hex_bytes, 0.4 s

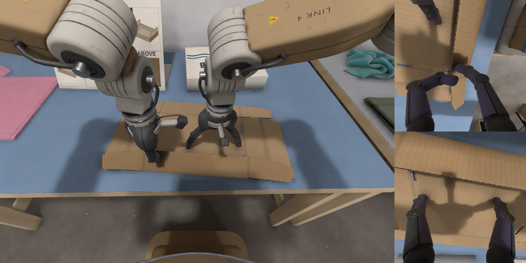R 48 419 279, 0 100 1, -100 0 -6, 126, tips 0 -75 147, 0 74 147. L -107 389 225, 0 100 0, 13 0 -99, 0, tips 0 -2 145, 0 -11 108. Base. Head 0 52. Camera 1234, 0 79 62, 100 0 0

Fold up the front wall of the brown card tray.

7F48017FE8008008001208008008008008008007DB8CA777800800800FFF800800800800800800800800800800800
